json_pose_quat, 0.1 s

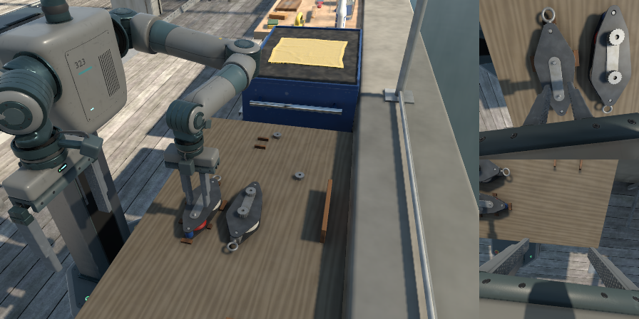R 409 -471 262, 0 0 -100, 0 -100 0, 128. L 471 -150 65, 0 0 -100, 100 7 0, 36. Base. Camera 834 -784 739, -28 75 -60, 95 32 -4
{"right": {"position": [0.409, -0.471, 0.262], "rotation": [0.001, -1.000, 0.000, 0.001], "gripper": 0.128}, "left": {"position": [0.471, -0.150, 0.065], "rotation": [0.000, 0.683, 0.731, 0.000], "gripper": 0.036}, "base": [0.000, 0.000, 0.000]}

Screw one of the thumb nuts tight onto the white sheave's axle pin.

{"right": {"position": [0.409, -0.470, 0.262]}, "left": {"position": [0.497, -0.122, 0.079], "rotation": [-0.001, 0.613, 0.790, 0.000], "gripper": 0.045}}
